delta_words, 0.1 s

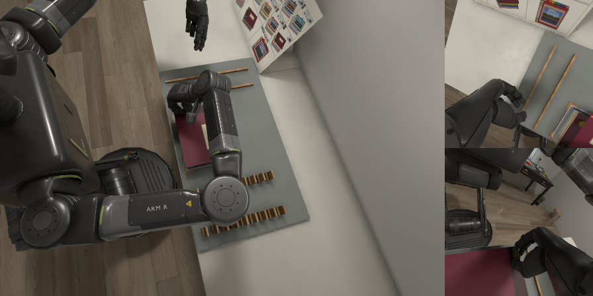R -74 711 372, 1 100 -1, -92 1 40, 11, tips 14 34 123, 24 59 125, 7 61 125, -10 40 63, -21 39 57. L -26 645 592, -15 67 -72, -16 -74 -65, 15, tips 15 -32 125, 24 -62 126, 6 -62 126, -10 -41 66, -21 -40 59. Base. Camera 1592, 9 94 32, 100 -9 0

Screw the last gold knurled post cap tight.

R left 1 cw 26 close 11t502510497i498494498m499493497r500500498l500501498 L right 0 tipaway 0 close 1t500500500i500501500m500500500r500500499l500500499 B500500500
